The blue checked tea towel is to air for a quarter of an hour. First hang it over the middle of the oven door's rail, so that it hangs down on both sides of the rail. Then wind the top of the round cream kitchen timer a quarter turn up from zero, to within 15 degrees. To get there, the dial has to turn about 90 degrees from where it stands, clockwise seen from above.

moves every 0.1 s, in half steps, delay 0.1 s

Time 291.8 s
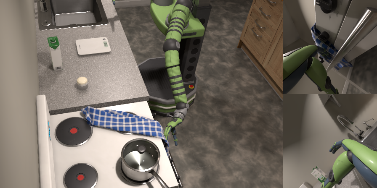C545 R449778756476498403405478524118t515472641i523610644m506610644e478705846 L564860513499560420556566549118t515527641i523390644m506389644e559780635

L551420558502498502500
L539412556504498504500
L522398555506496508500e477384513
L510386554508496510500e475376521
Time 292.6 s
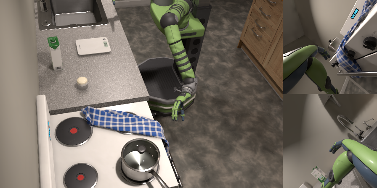C545 R449778756476498403405478524118t515472641i523610644m506610644e478705846 L569827531496566425548567556118t515527641i523390644m506389644e552742640

L470378539515494517500
L456384536517494519500
L435396529521496521500
L415410518523496523500e509410562
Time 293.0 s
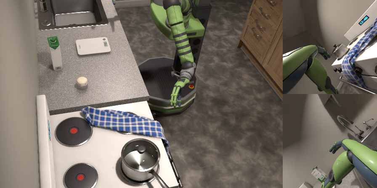C545 R449778756476498403405478524118t515472641i523610644m506610644e478705846 L562806538491572431538566564118t515527641i523390644m506389644e553718651

L396430507525496523500
L384446499527494525500
L380456497527494525500
L380460495527494525500
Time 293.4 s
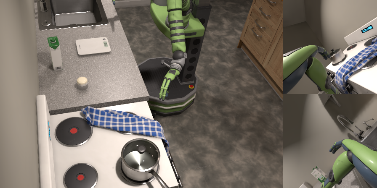C545 R449778756476498403405478524118t515472641i523610644m506610644e478705846 L542795539481580443527560576118t515527641i523390644m506389644e555705660

L380462495525496525500
L380466493525496525500
L381474489525494527500
L379488487523492529500
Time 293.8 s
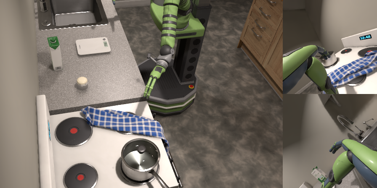C545 R449778756476498403405478524118t515472641i523610644m506610644e478705846 L520789539470585457516549586118t515527641i523390644m506389644e555702662

L381506483521492533500
L381522481520490535500
L387534477518488535500
L387542477516488537500
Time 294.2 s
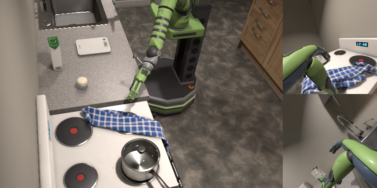C545 R449778756476498403405478524118t515472641i523610644m506610644e478705846 L497791536455583467502538592118t515527641i523390644m506389644e553709658

L389546477514488537500
L393546477514488537500
L399542478513488533500
L409536482511490530500
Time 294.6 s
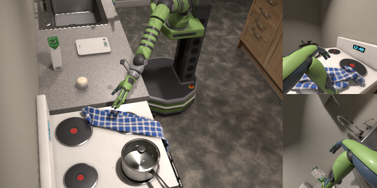C545 R449778756476498403405478524118t515472641i523610644m506610644e478705846 L473800531438573471485526596118t515527641i523390644m506389644e543728650

L429528487509492524500
L452520490505494518500
L474508495502496510500
L490502500
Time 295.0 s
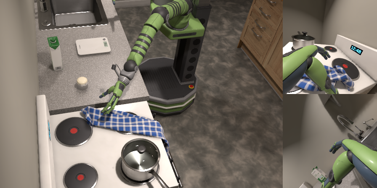C545 R449778756476498403405478524118t515472641i523610644m506610644e478705846 L463804529431567472479519596118t515527641i523390644m506389644e539738648

hold
hold
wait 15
L500498502t500498501i500501500m500501500
L498504500t500490502i500506500m500505500
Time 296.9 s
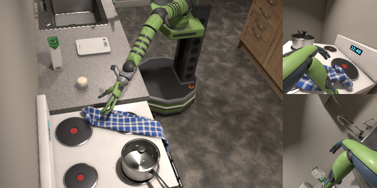C545 R449778756476498403405478524118t515472641i523610644m506610644e478705846 L462804529431566471478519596118t515527641i523390644m506389644e538740648

L498514498
L496526496i500506500m500505500
L492534494t500495500i500506500m500505500
L490540492t500496502i500506500m500505500
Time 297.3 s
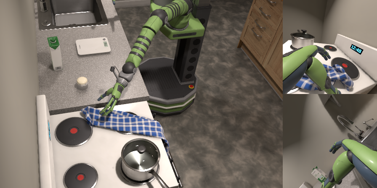C545 R449778756476498403405478524118t515472641i523610644m506610644e478705846 L461807528431567472478519596108t515518643i523396644m506394644e537743647

L490546490t500496500i500506500m500505500
L492544490t500497499i500506500m500505500
L492538492t500496499i500506500m500505500
L492528496i500506500m500505500
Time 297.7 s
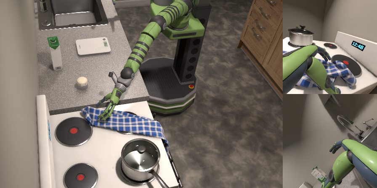C545 R449778756476498403405478524118t515472641i523610644m506610644e478705846 L459816526431567472479519596096t515513643i523403644m506400644e536753645

L496520498t500498500i500506500m500505500
L500510500i500506500m500505500
L502504500i500505500m500505500
Li500505500m500505500
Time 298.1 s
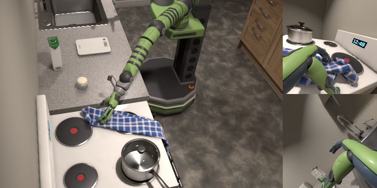C545 R449778756476498403405478524118t515472641i523610644m506610644e478705846 L458820525431566471478519596087t516511645i523411643m506406644e536759645

L500502502t499495498i500505500m500505500
L500498504t499496500i500505500m500505500
Lt499494501i500505500m500505500
L502500504t499495501i500505500m500505500
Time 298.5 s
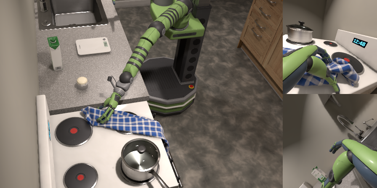C545 R449778756476498403405478524118t515472641i523610644m506610644e478705846 L458821524431566471478519596079t516508643i523417644m506412644e536761645

Lt499495501i500505500m500505500
L502500502t499495501i500505500m500505500
L502502502t499495501i500505500m500505500
Lt499495501i500505500m500505500
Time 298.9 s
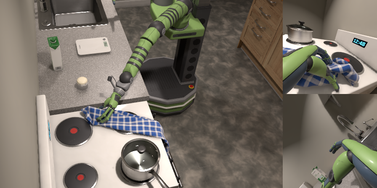C545 R449778756476498403405478524118t515472641i523610644m506610644e478705846 L458821525431566472478519596068t516503644i523423644m506417644e536761645

Lt499495501i500505500m500505500
L502502502t499495501i500504500m500505500
Lt499495501i500504500m500505500
Lt499495501i500504501m500505500
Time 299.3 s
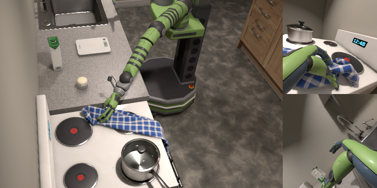C545 R449778756476498403405478524118t515472641i523610644m506610644e478705846 L458821525431566472478518596059t516500645i523429644m506423644e536761645

Lt498495501i500504501m500506500
Lt498495501i500505500m500506500
Lt498495501i500506500m500506500
Li500506499m500506499
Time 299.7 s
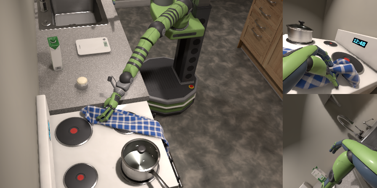C545 R449778756476498403405478524118t515472641i523610644m506610644e478705846 L458821525431566472478518596051t517497645i523434644m506428644e536761645

Lt498495501i500506500m500506500
Li500506500m500506500
Lt498495500i500505500m500505500
Li500506499m500506499
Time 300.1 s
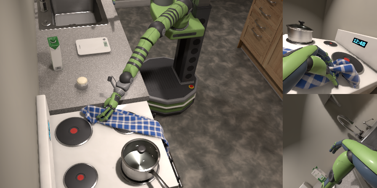C545 R449778756476498403405478524118t515472641i523610644m506610644e478705846 L458821525431566472478519596041t517494646i523442644m506435644e536761645

Lt498495500i500506499m500506499
Lt499495501i500505500m500506500
Lt499495500i500504500m500505500
L500502504t499495500i500505500m500506500
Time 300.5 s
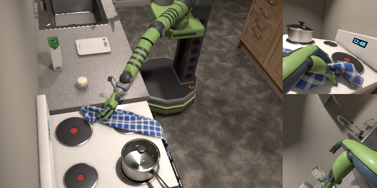C545 R449778756476498403405478524118t515472641i523610644m506610644e478705846 L458821524431566471478519596031t516490646i523448644m506440644e536761645

Lt499495500i500505500m500506499
Lt499495500i500505500m499501499
Lt499495500i500506500m499500499
Lt499495500i500507499
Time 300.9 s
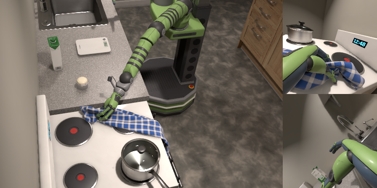C545 R449778756476498403405478524118t515472641i523610644m506610644e478705846 L458821524431566471478519596023t515485646i523452644m507442644e536761645

Lt500495500i499507499
Lt500491501i497508496m500504499
Lt501478500i495514492m500508497
Lt502465498i493521488m499512495
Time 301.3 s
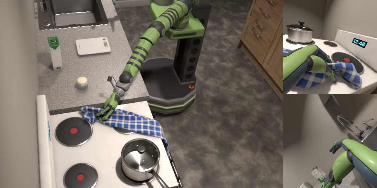C545 R449778756476498403405478524118t515472641i523610644m506610644e478705846 L458821524431566471478519596017t515481647i524455645m506442644e536761645

Lt502465497m499512495
Lt502467497i493522489m499511496
Lt502467496i492523488m500511496
hold
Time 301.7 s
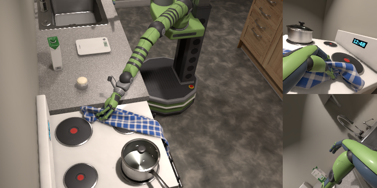C545 R449778756476498403405478524118t515472641i523610644m506610644e478705846 L458821524431566471478519596008t514474647i524455645m506446643e536761645

Lt503467496m500511496
Lm499512495
hold
hold
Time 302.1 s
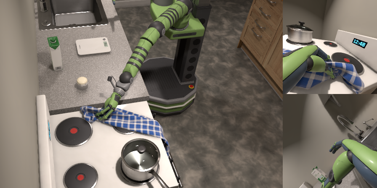C545 R449778756476498403405478524118t515472641i523610644m506610644e478705846 L458821524431566471478519596006t513473647i525456645m507447643e536761645

hold
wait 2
L504504506
L506502506
L506502506
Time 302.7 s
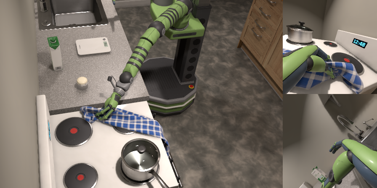C545 R449778756476498403405478524118t515472641i523610644m506610644e478705846 L458821524431566471478519596006t513473647i525456645m506447643e536761645

L506500506
Lt504468496
hold
hold
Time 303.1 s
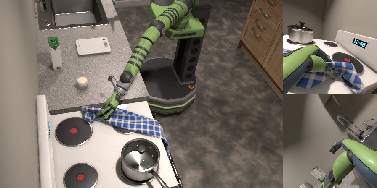C545 R449778756476498403405478524118t515472641i523610644m506610644e478705846 L458821525431566471478519596006t513473647i525456645m506447644e536759645

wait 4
L510490502500500498500
L518478499498500496500
L528460497498500494500
L534446495496500494500
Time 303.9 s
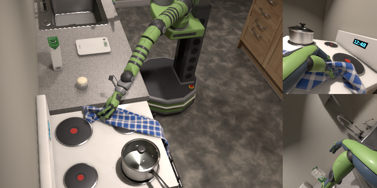C545 R449778756476498403405478524118t515472641i523610644m506610644e478705846 L461818524432567471479520596006t513473647i525456645m506448643e537755645

L540434494496500492500
L544430492494502490500
L548426490494502490500
L552428488492502490500
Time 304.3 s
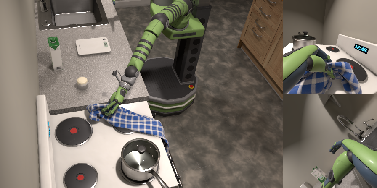C545 R449778756476498403405478524118t515472641i523610644m506610644e478705846 L467808522435569469480524595006t513473647i525456645m506448643e539747645

L556426488491500488500
L557426485491500488500t504467495
L559424483491500488500
L563426481489502488500
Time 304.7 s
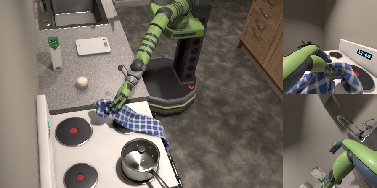C545 R449778756476498403405478524118t515472641i523610644m506610644e478705846 L477795519440572465482530594006t513473647i525456645m506448644e545737645

L563428481489502486500m499512495
L565430481489502486500
L567432481489500486500
L571438479489500488500t504466496m500512494
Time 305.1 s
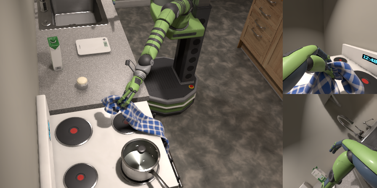C545 R449778756476498403405478523118t515472641i523610644m506610644e478705846 L491782514446574460486539591006t513473647i525456645m505448644e554728645

L575446477489500488500
L579454475489502486500
L583458474489502486500
L585464474489502486500
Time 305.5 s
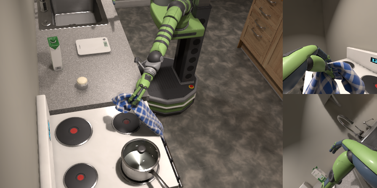C545 R449778756476498403405478523118t515472641i523610644m506610644e478705846 L503774509451576456489545589005t513472647i525456645m506448644e560725644

L585474472489500488500
L583484472491500488500
L575502477494500490500
L567514479494500492500
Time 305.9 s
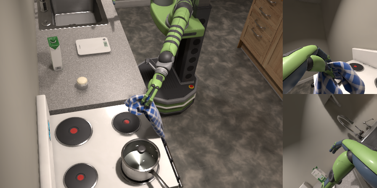C545 R449778756476498403405478523118t515472641i523610644m506610644e478705846 L520771503458577451493551586005t513472647i525456645m506448644e572726641

L559524481496500494500
L553530484496500494500
L547530486496500494500
L542530488
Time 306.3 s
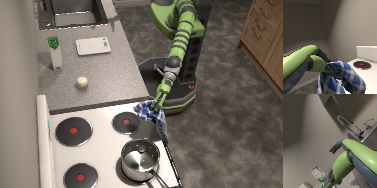C545 R449778756476498403405478523118t515472641i523610644m506610644e478705846 L529776500461577450495553585005t513472647i525456646m506448644e577729639

L534520493498500496500
L526514495
L514506499
hold
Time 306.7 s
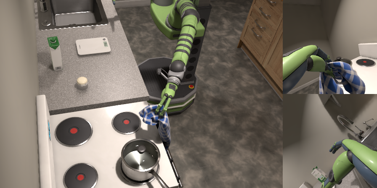C545 R449778756476498403405478523118t515472641i523610644m506610644e478705846 L534780497462577449496554584005t513472647i525456646m506448644e581733638

hold
hold
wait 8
L508502502500500498500
L516510499498502496500
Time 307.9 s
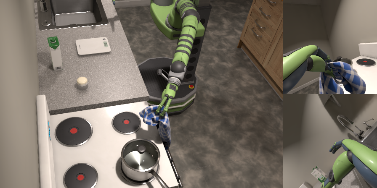C545 R449778756476498403405478524118t515472641i523610644m506610644e478705846 L535781497462577449496554584005t513472647i525456646m506448644e582733637

L528522495498502496500
L536530490498502494500
L544538488498500494500
L546540488496500492500
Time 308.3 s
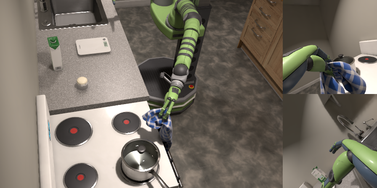C545 R449778756476498403405478523118t515472641i523610644m506610644e478705846 L540785496464578448499555584005t513472647i525456646m506448644e585737636

L546542490496502492500
L544546492498502492500
L544550494498502492500
L540550498498500492500
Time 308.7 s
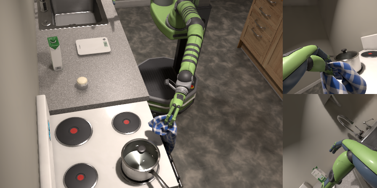C545 R449778756476498403405478523118t515472641i523610644m506610644e478705846 L548794493468579447502556583005t513472647i525456646m506448644e589744634

L536552500498502492500
L532554505500502492500
L534556504500502492500
L536552506500500492500
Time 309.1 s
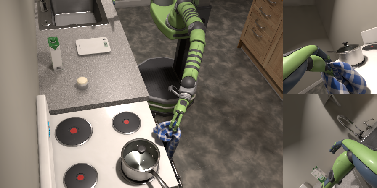C545 R449778756476498403405478523118t515472641i523610644m506610644e478705846 L554804492472580447505557582005t513472647i525456646m506448644e593750633

L542552510500500490500
L553548516499502488500
L565542521499502484500
L575536527499502482500
